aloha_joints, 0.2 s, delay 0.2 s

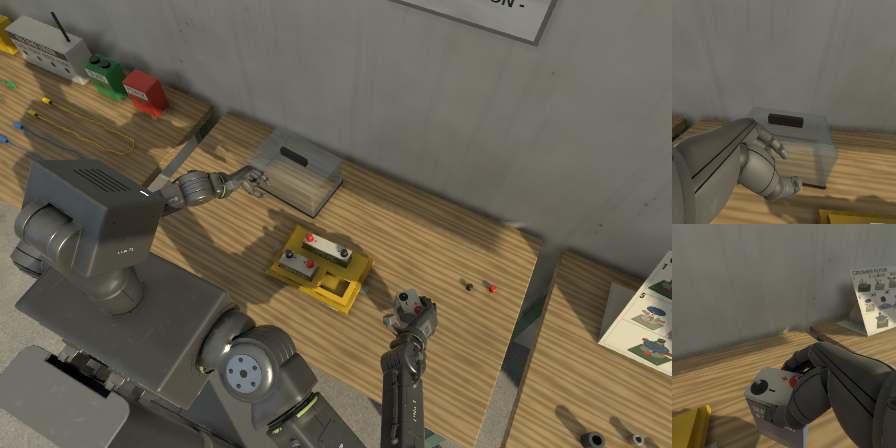R joints -54 60 20 123 6 -22 114, 397 -377 138, 49 52 -70, 75 -66 3, 41, tips 12 13 105, 18 67 105, 3 67 105, -11 66 102, -24 66 92. L joints 15 36 -36 119 15 -56 87, 511 91 167, 25 -65 -72, -93 -36 0, 16, tips 13 -19 105, 13 -59 106, 5 -37 62, -8 -34 55, -18 -33 50. Torso joints 830. Base. Camera -30 -397 1187, 45 23 -86, 46 -89 0
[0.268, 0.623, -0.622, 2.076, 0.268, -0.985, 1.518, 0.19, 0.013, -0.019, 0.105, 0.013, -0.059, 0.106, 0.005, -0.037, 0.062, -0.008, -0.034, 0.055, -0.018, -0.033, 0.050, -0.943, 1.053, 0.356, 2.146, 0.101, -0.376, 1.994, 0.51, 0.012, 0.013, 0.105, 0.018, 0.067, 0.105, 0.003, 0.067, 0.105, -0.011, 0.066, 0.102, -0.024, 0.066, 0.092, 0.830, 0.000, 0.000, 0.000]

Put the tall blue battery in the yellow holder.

[0.267, 0.624, -0.621, 2.078, 0.268, -0.985, 1.518, 0.20, 0.013, -0.020, 0.105, 0.013, -0.059, 0.106, 0.005, -0.037, 0.061, -0.008, -0.034, 0.055, -0.017, -0.033, 0.050, -0.773, 1.267, 0.098, 2.205, 0.124, -0.280, 1.949, 0.33, 0.014, 0.043, 0.096, 0.018, 0.051, 0.102, 0.003, 0.058, 0.103, -0.010, 0.062, 0.101, -0.024, 0.064, 0.092, 0.829, 0.000, 0.000, 0.000]
